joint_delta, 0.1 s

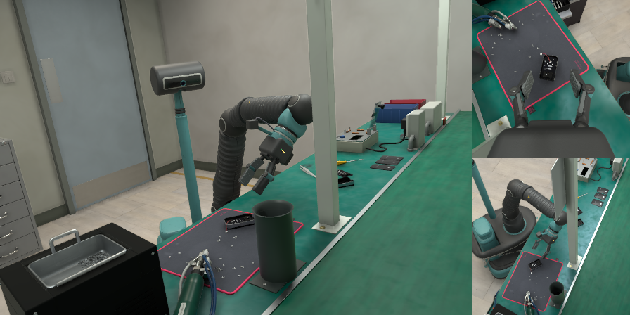R joints 73 17 68 -46 96 -90, 59 -556 844, -70 -17 -69, -22 98 -1, 67. Torso joints 88. Camera -116 -1388 1156, 17 95 -27, 97 -20 -11

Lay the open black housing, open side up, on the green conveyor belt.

R517540453508533515500
